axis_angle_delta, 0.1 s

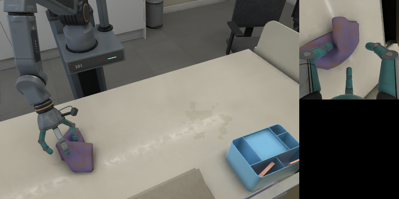R 602 -203 67, 49 10 -87, 59 -77 25, 93, tips 0 -55 146, 47 27 146, -47 27 146. Camera 1159 -114 768, -65 29 -70, 42 91 0

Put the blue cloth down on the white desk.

position: -0.9 -0.2 4.1; gripper: 9.2; thumb: 0.0 0.0 0.0; index: 0.0 0.0 0.0; middle: 0.0 0.0 0.0
